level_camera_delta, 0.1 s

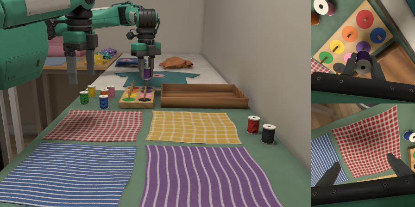R -204 165 804, 0 100 0, 17 0 99, 110. L -35 224 1119, 0 100 0, 81 0 59, 31. Base. Camera 321, 0 29 96, 100 -1 0

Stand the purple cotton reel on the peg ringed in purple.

R500500500 L500506500500500500494
